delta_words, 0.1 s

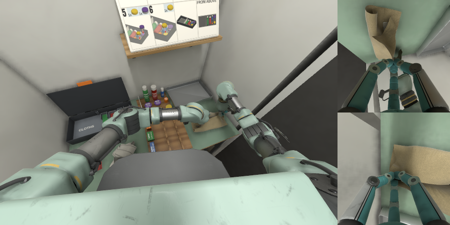R 371 678 460, 28 96 -3, -95 28 10, 0, tips 0 -5 147, 6 3 148, -7 6 150. L 221 613 391, 48 78 40, -71 7 70, 0, tips 0 8 148, 6 -5 149, -3 -1 147. Base. Head -5 55. Camera 1531, 0 82 57, 100 0 0

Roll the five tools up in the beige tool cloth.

R left 2 down 7 away 6 tipaway 0 open 34t500525484i472484476m534479472 L right 0 open 35t500474483i467521472m527515477 B500500500
